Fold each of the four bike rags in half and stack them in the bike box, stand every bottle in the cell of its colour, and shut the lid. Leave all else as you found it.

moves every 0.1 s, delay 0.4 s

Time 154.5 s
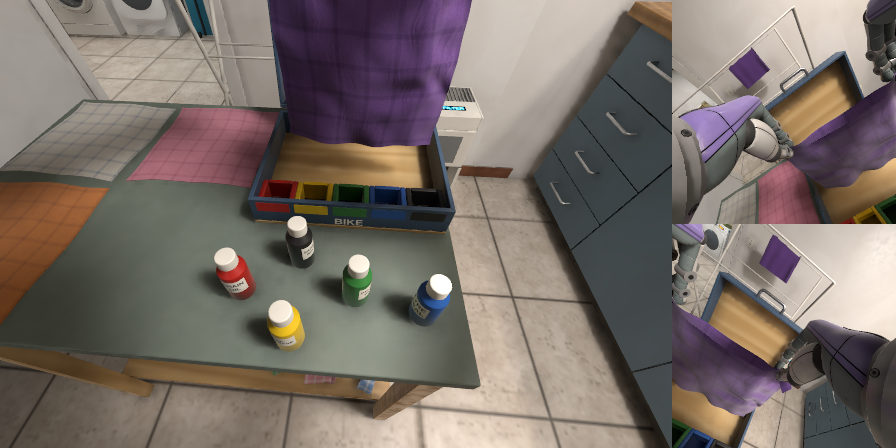C552 R532512350501598521504479598000t514541625i522554625m503550626r487547622e589505285 L485512355503598521486521403000t514462626i521449626m503445625r487453622e417502297 E505552

R498521496498499501500 L498521496
R499521500 L500521499498500500500
R501521505499500500500e503508499 L500521504e497508500
R501518509 L500519508499500500500e499507501
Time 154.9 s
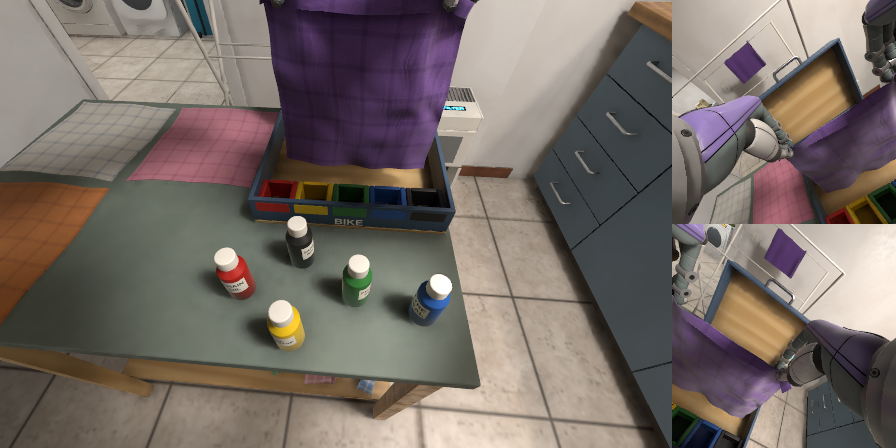C552 R531521347501598520504480598000t514541625i522554625m503550626r487547622e591510285 L484521352503598519486520403000t514462626i521449626m503445625r487453622e413507296 E505552

R501516512499500500500 L501517512e501507502
R501516515 L502516515499500500500
R502516517499500500500 L502516517
R501514517 L501515516499500500500
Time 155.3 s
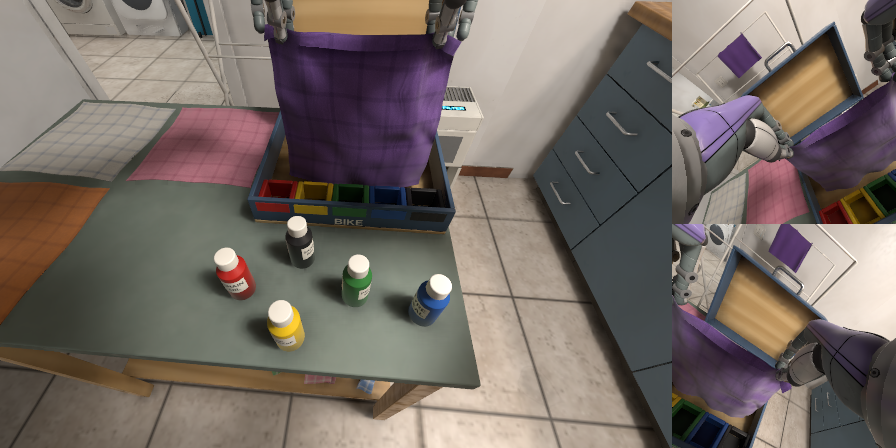C552 R530530348500598518503482598000t514541625i522554625m503550626r487547622e593515284 L484529352503598518486518403000t514462626i521449626m503445625r487453622e411511296 E505552

R501515516499500500500 L501515516
R501515515 L501514516499500500500
R501515515499500500500 L502514516
R502515516 L502515516
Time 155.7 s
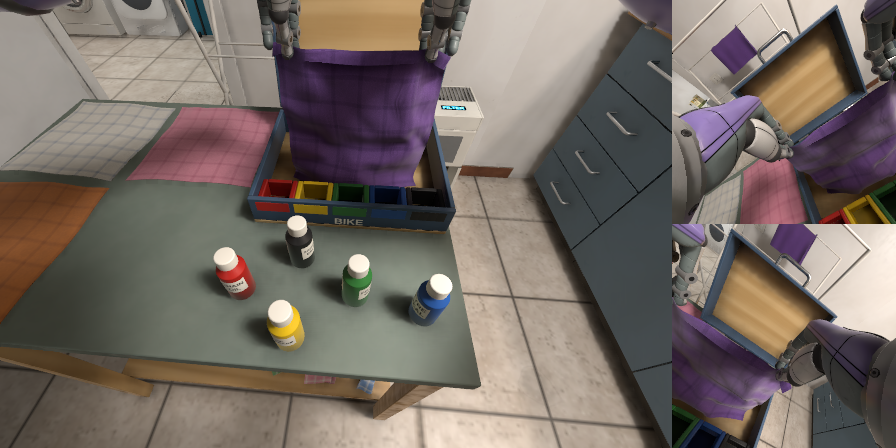C552 R531536354500599516503484599000t514541625i522554625m503550626r487547622e592518286 L485536358502599516486516402000t514462626i521449626m503445625r487453622e413514297 E505552

R501515516499500500500 L501516516499500501500
R501516516 L501516516
R501515516 L501515516499500500500
R502515516499500500500e494503503 L502514516e507504504
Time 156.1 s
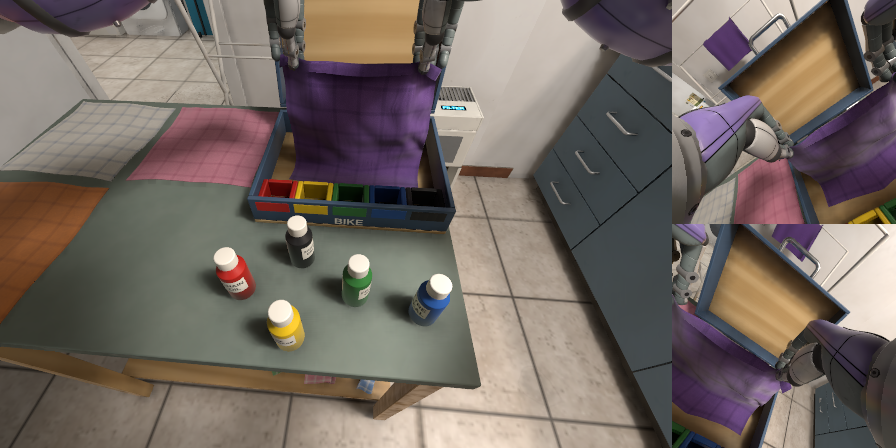C552 R531543361500599515503485599000t514541625i522554625m503550626r487547622e589521287 L485543365502599514486515402000t514462625i521449626m503445625r487453622e415517299 E505552

R501515516 L501515516e508503504
R501514516 L501515516499500500500
R502515516499500500500 L501515516
R502514516 L502515516
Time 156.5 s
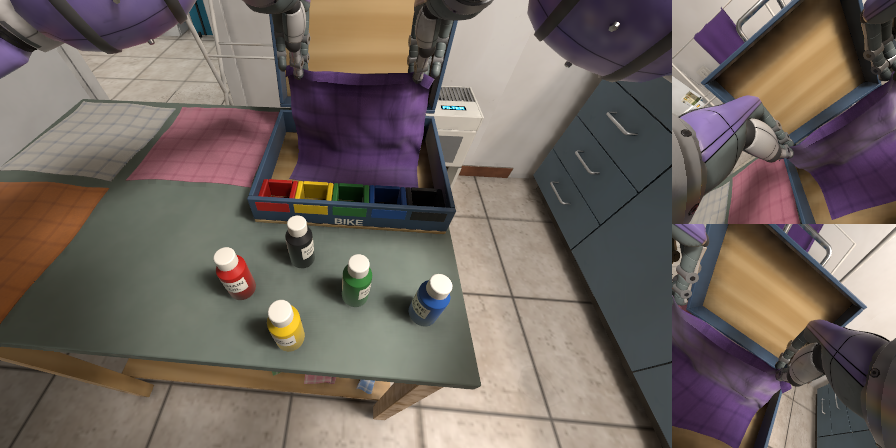C552 R532549368500599513503487599000t514541625i522554625m503550626r487547622e587524289 L486549372502599513486513402000t514462625i521449626m503445625r487453622e419520301 E505552

R501513514 L502514514500500500500
R500512512499500500500 L501512512499500500500
R501509509 L500508509
R500506506 L500506506
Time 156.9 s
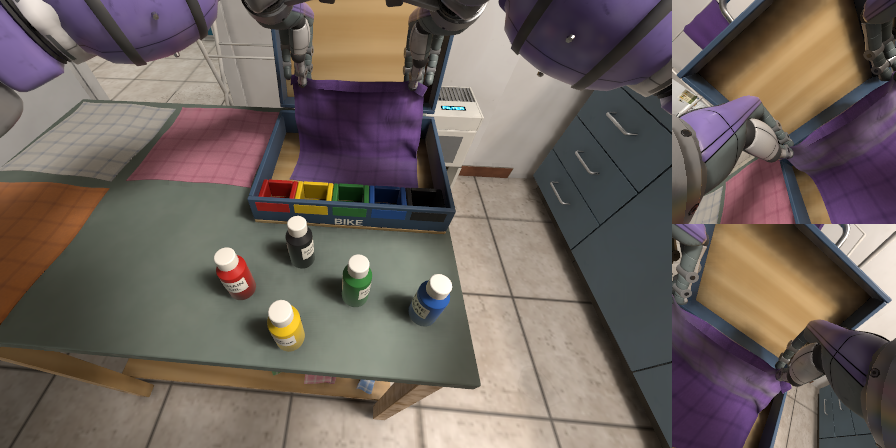C552 R533556375500599511503489599000t514541625i522554625m503550626r487547622e583526291 L486556379502599511486511402000t514462625i521449626m503445625r487453622e422522303 E505552

R500503503 L501503503
hold
L500500500
hold
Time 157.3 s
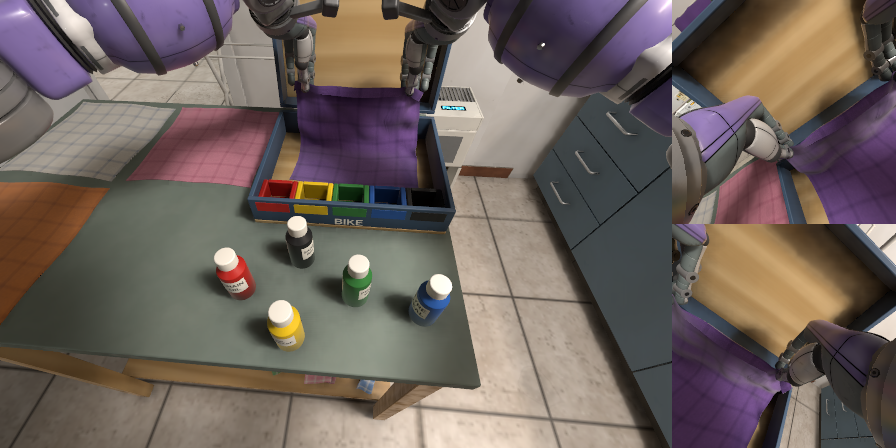C552 R533561380500599510503490599000t514541625i522554625m503550626r487547622e580528293 L487561384502599510486510402000t514462625i521449626m503445625r487453622e426525304 E505552

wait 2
R500501496 L500501496
R500503492499500500500 L499503491499500500500
R499504487 L498505486498500501500
R498505483498500501500 L499505484498500501500
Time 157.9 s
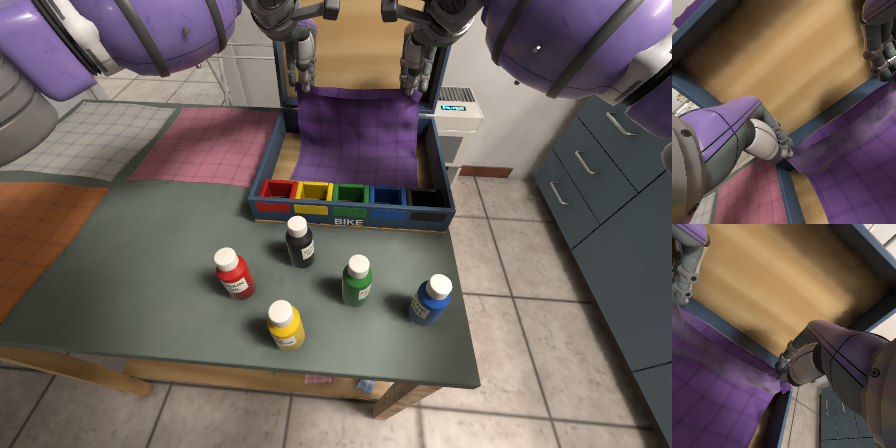C552 R533561380500599510503490599000t514541625i522554625m503550626r487547622e579529293 L487561384502599510486511402000t514462625i521449626m503445625r487453622e427525305 E505552

R499508481497500500500 L498508481498500500500
R499510480497500500500 L498510480498500500500
R498513481e510503494 L498512481498500500500e489502496
R498514482498500500500 L499514482498500500500
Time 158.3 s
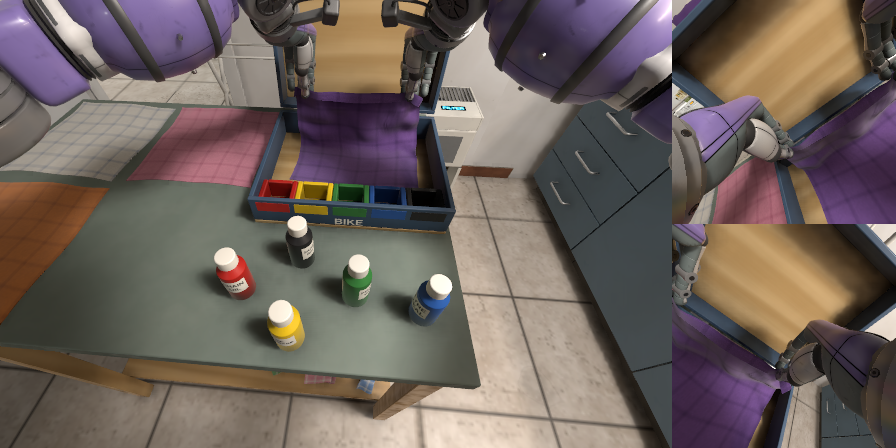C552 R533562377500600510503490599000t514541625i522554625m503550626r487547622e581530292 L486562381501600509486509401000t514462625i521449626m503445625r487453622e425526304 E505552

R498514482498500500500 L499514483498500500500
R498515483498500500500 L498515483497500501500
R499515484498500500500 L498515483
R499516484498500500500 L499517483498500500500
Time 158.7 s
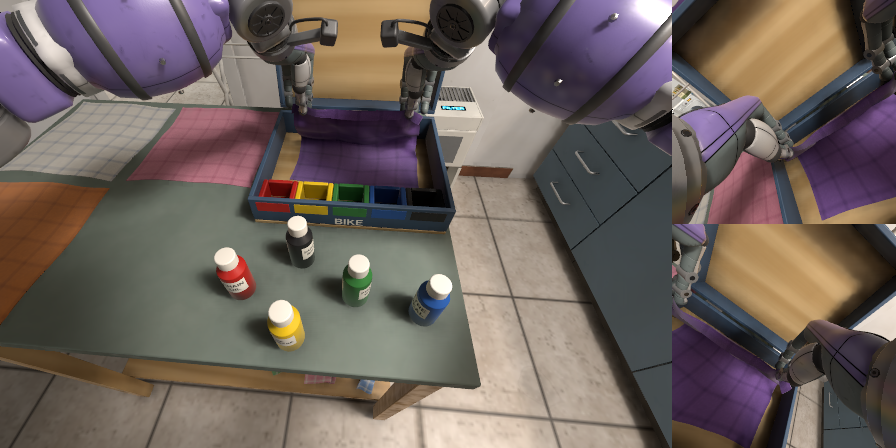C552 R532566369500600507503493600000t514541625i522554625m503550626r487547622e586532289 L486566373501600507486507401000t514462625i521449626m503445625r487453622e420528302 E505552

R499516485498500500500 L499517485498500500500
R499518485498500500500 L499517486498500500500
R499516487498500500500 L499515487498500500500
R499514489498500500500 L499513489498500500500
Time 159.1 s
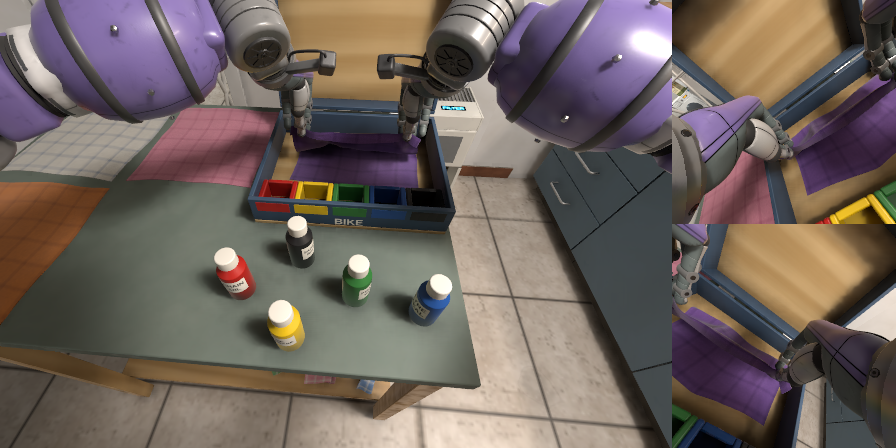C552 R531573361500600504503496600000t514541625i522554625m503550626r487547622e589535287 L485573365500600504486504401000t514462625i521449626m503445625r487453622e416530300 E505552

R499510492 L499510492
R499507494499500500500 L500507494
R500504497 L500504497
hold
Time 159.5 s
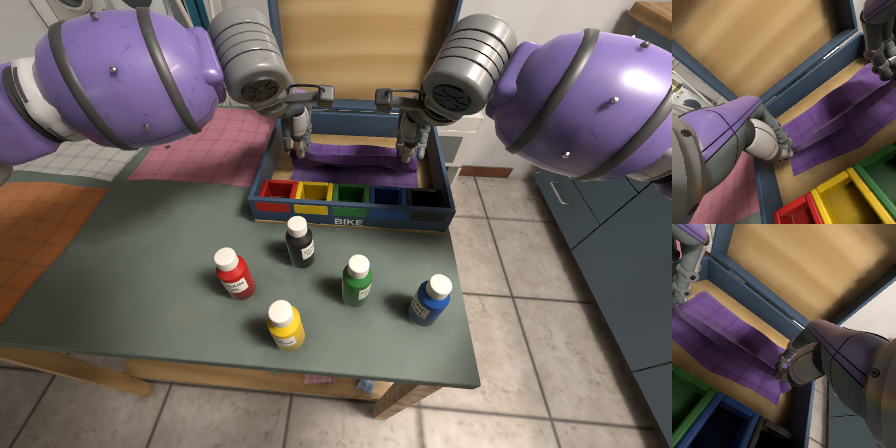C552 R531580355500600501503499600000t514541625i522554625m503550626r487547622e591538285 L485580359500600501486501401000t514462625i521449626m503445625r487453622e413534298 E505552

hold
hold
R500502501 L500502500
R500505501 L500505501e501498501
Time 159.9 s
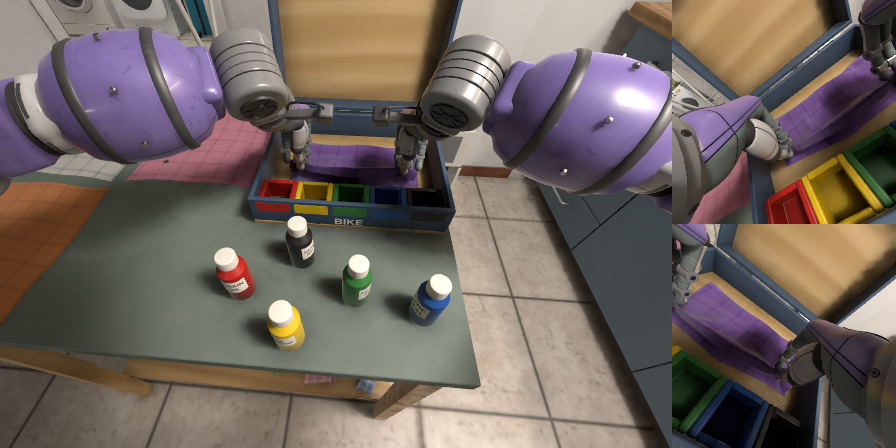C552 R530583352500600500503500600000t514541625i522554625m503550626r487547622e592540284 L484583356500600500486500401000t514462625i521449626m503445625r487453622e412535298 E505552

R500508502 L501508503
R500509504 L501509504
R500508505e498500501 L501509504
R501508505 L500508505
R501507505 L500508505m501504498
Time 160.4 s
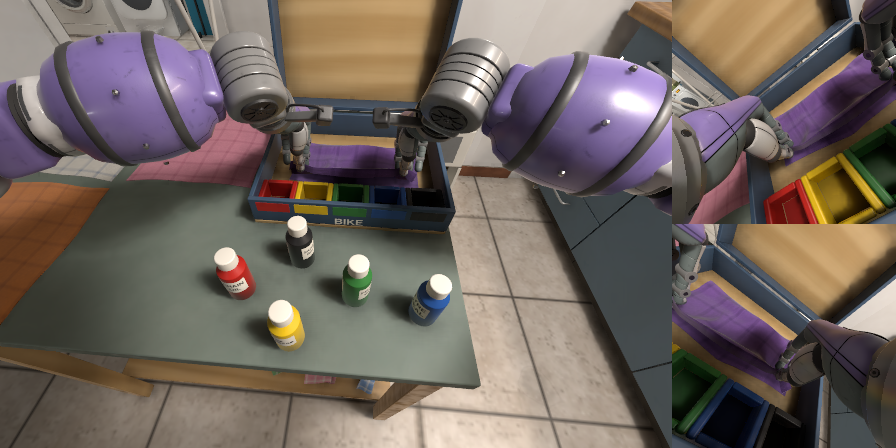C552 R530584352500600500503500600000t514541625i522554625m503550626r487547622e592541284 L484584356500600500486500401000t514462625i521449626m503445625r487453622e413535298 E505552

R500505504 L500506504
R500502502
hold
hold
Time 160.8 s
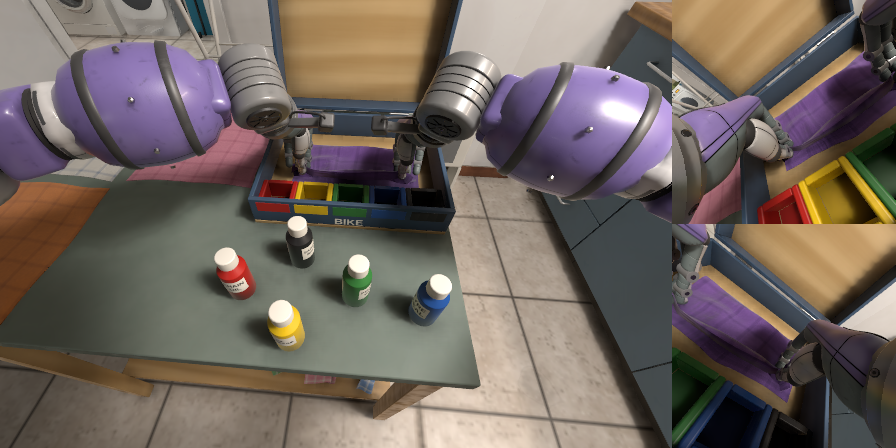C552 R531588354500600500503500600000t514541624i522554625m503550626r487547622e591542284 L485588358500600500486500401000t514461625i521449626m503444625r487453622e414536298 E505552

hold
Rt502516494i499492497m502495497r500501500 Lt502481493i499511496m500503499r500499500
Rt502505498i499499499m501503499r500508501 Lt501492496i500498500m500498499r500493500
Rt501492500i499508500m501510499r500512501 Lt501505499i500491500m500493501r500486500
Rt500487500i500510500m500513499r500515500 Lt501510499i499487500m500491501r500484500
Rt500485500i500510500m500512500r500511500 Lt501512500i499487499m500492501
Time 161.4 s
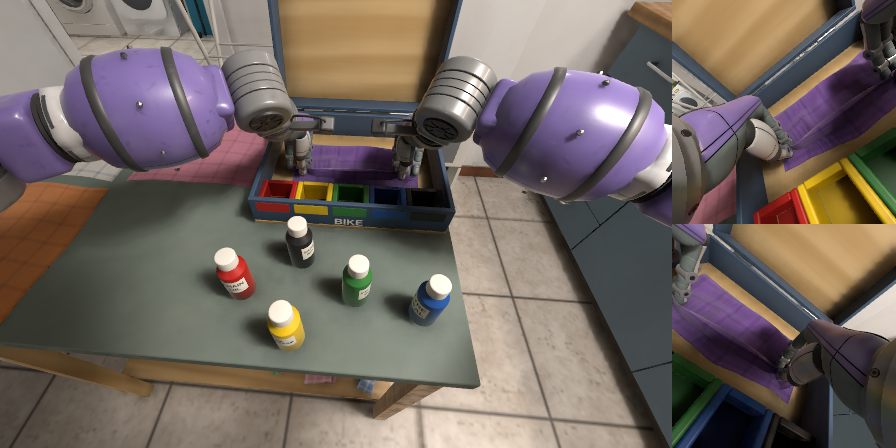C552 R531589355500600500503500600000t514541624i522554625m503550626r487547622e591542285 L485589359500600500486500401000t514461625i521449626m504445625r487453622e414537298 E505552

Rt500492500i500505500m500506500r500507499 Lt500507500i500492499m500496500
Lm500499500r500498500
Rt500501500
Li500501500
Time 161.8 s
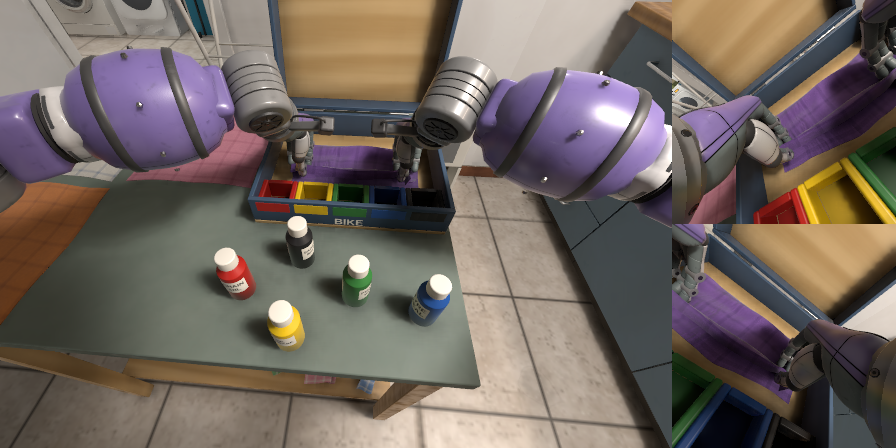C552 R531589355500600500503500600013t515533624i521562625m504561625r487561622e591542285 L485589359500600500486500401013t515467624i521440626m504437625r487438622e414537298 E505552

hold
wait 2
R500496501 L500496501
R500492501 L500492501
R500487501 L500487502
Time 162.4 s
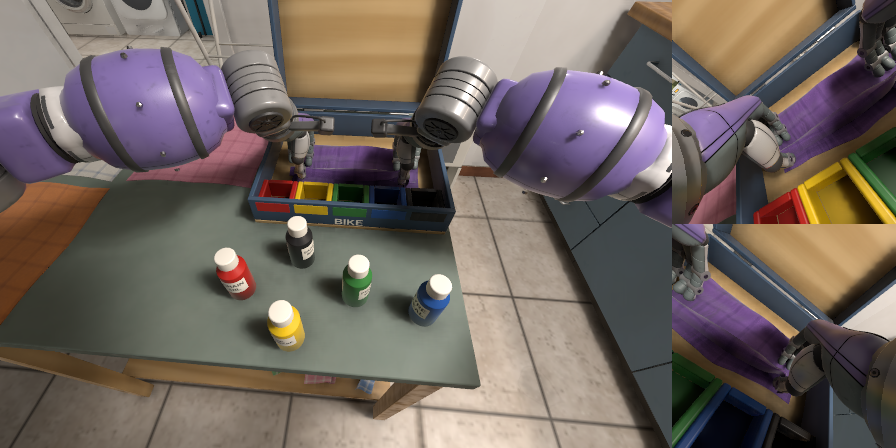C552 R531589355500600500503500600021t515529624i521565625m504565625r487565621e591542285 L485589359500600500486500401021t515471624i521436625m504435626r487435622e414537298 E505552

R500484501 L500483501
R500481501 L500480501
R500479501 L500480501
R500479501 L500480501
R500480500 L500480500
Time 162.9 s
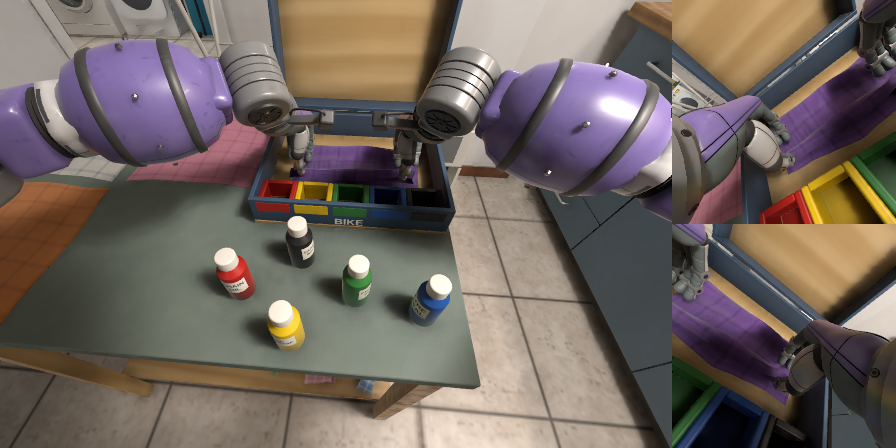C552 R531586356500600500503500600021t515529624i521565625m504565625r487565621e591541285 L485586360500600500486500401021t515471624i521436625m504435626r487435622e414536298 E505552

R500482500e500488502 L501481500
R500484500 L500484500
R501488500 L500488500
R500491500 L500491500
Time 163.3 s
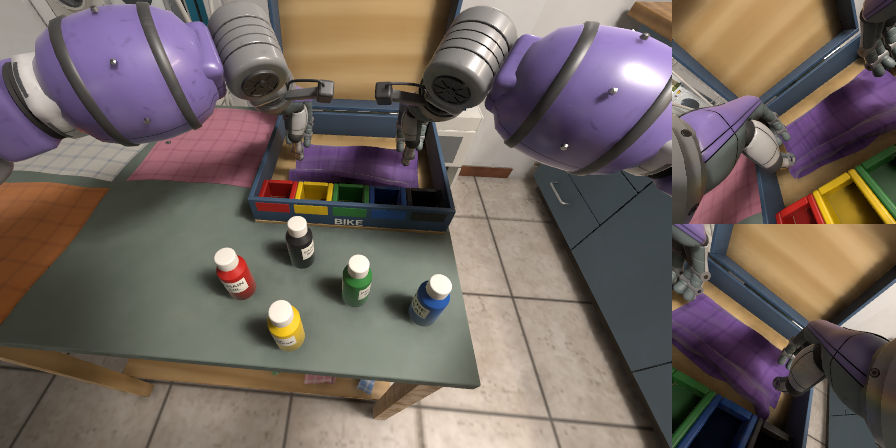C552 R531577356500600500503500600021t515529624i521565625m504565625r487565621e590537286 L484578360500600500486500401021t515471624i521436625m504435626r487435622e414532299 E505552

hold
L500499500
hold
hold
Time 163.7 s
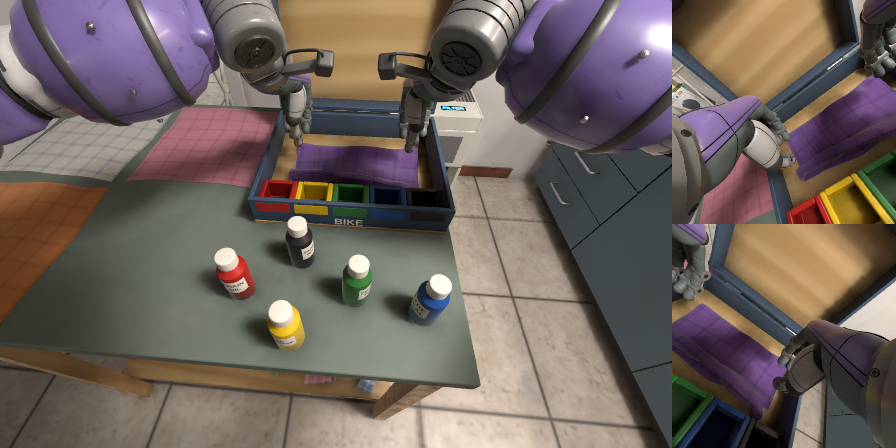C552 R531571356500600500503500600021t515529624i521565625m504565625r487565621e591533286 L485571360500600500486500401021t515471624i521436625m504435626r487435622e414529299 E505552

R500503502t500504500i500496500m500496500r500496500 L502503502t500496500i500504500m500504500r500504500
R500506504 L503507503t500496499i500502499m500502499e504500502
R500511505t500501500i500498500m500499500 L504511504t500499500i500501500m500502500r500502500e504501502
R499514506501500500500t501504499i500498500m500499500 L506513506501500500500t500499500i500501500m500501500r500501500
R499515507t500501500 L507515507t500493498i500504499m500503499
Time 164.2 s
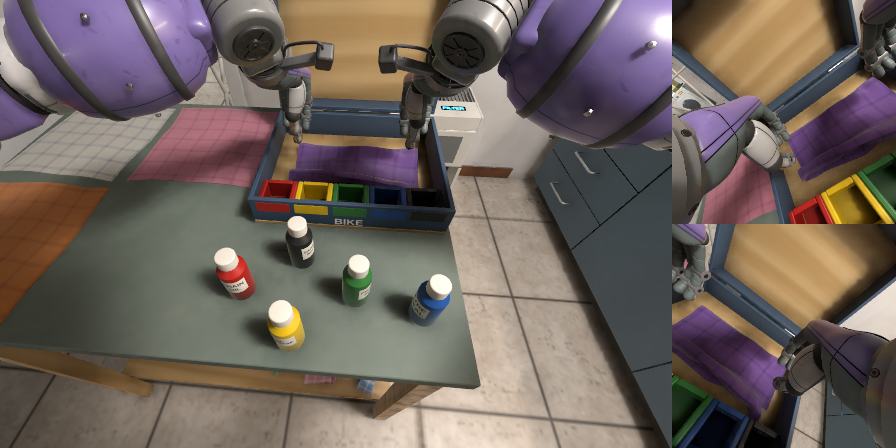C552 R531569356500600500503500600021t515529624i521565625m504565625r487565621e590533287 L485569360500600500486500401021t515471624i521436625m504435626r487435622e414529299 E505552

R499516508t500504499i500498499 L507516507t500500501i500500501m500501500
R499518507501500500500t501509497i500495498m500497499 L507516507501500500500t500496499i500502499m500502499
R500517506t500499500i500500501m500499500 L505517506t500502502i500499501m500500501
R500517503t500501500i500500501 L503518503t500497499i500502499m500501500
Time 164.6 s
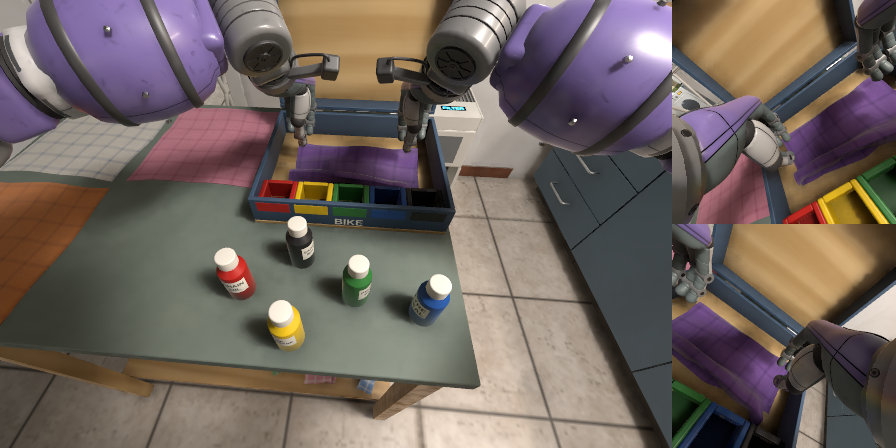C552 R531574358500600500503500600015t515532624i521562625m504562625r487561621e589535287 L486573362500600500486500401016t515469624i521438625m504438625r487438622e416530300 E505552

R500518502t500503500i500498500m500499500 L502518501t501493498i500504499m500502500
R500517501t500497502i500501500m500501501 L500517500t500501500i500500501m500499500
R500515500 L500515500i500498501m500499500
R500510500 L500511500
